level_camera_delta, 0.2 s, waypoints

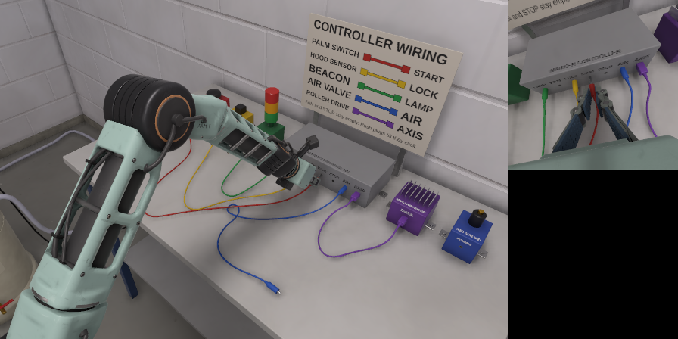R 164 697 774, 45 72 52, 75 0 -66, 12. Base. Camera 755, 0 65 76, 100 0 0

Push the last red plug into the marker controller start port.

R505500506500500500489 B500500500
